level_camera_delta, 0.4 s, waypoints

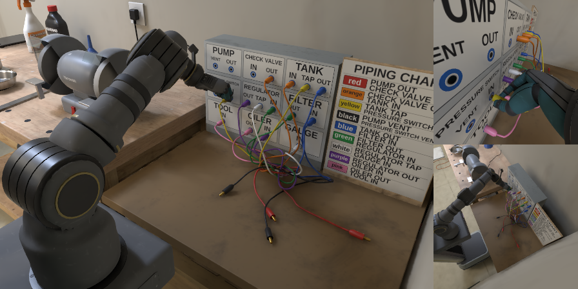R 26 400 937, 35 79 51, 82 0 -57, 2, tips 16 28 104, 14 47 106, 6 37 53. Base. Camera 550, 0 51 86, 100 1 0

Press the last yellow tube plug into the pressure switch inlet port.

R505499510500510500498t502518493i503480491m500500501 B500500500
